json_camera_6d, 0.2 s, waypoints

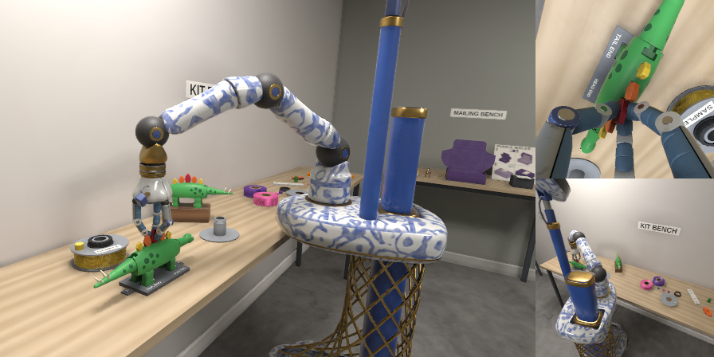R -285 137 834, -7 97 23, -89 -16 43, 0, tips 0 -14 144, 4 2 146, -5 3 145. Base. Camera 434, 6 -98 -20
{"arm": {"position": [-0.285, 0.137, 0.834], "rotation": [-0.453, 0.170, -0.875, -0.889, -0.165, 0.428], "gripper": 0.000, "thumb": [0.000, -0.014, 0.144], "index": [0.004, 0.002, 0.146], "middle": [-0.005, 0.003, 0.145]}, "base": [0.000, 0.000, 0.000]}

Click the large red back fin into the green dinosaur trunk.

{"arm": {"position": [-0.285, 0.141, 0.835], "rotation": [-0.453, 0.173, -0.874, -0.889, -0.164, 0.428], "gripper": 0.001, "thumb": [0.000, -0.023, 0.142], "index": [0.005, 0.003, 0.142], "middle": [-0.006, 0.003, 0.142]}, "base": [0.000, 0.000, 0.000]}
